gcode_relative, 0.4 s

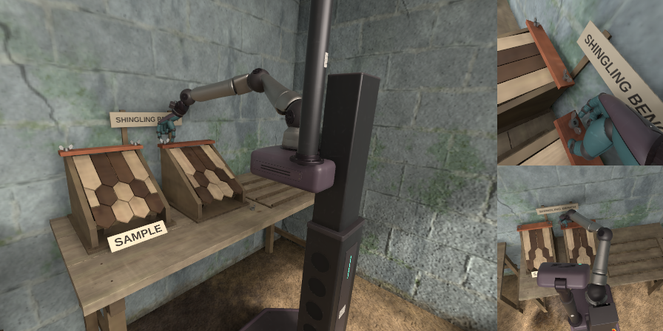R 742 152 1084, 1 1 -100, 84 54 1, 29, tips 15 16 124, 15 76 125, 6 44 74, -10 40 66, -22 39 59. Base. Camera -386 706 1264, 68 -69 -25, -71 -71 4

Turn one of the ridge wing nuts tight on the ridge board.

G91 G1 X-0.1 Y-4.9 Z2.9 A-0.2 B0.0 C9.5 S29.2
M100 (ring) 1.2 -0.1 -0.2
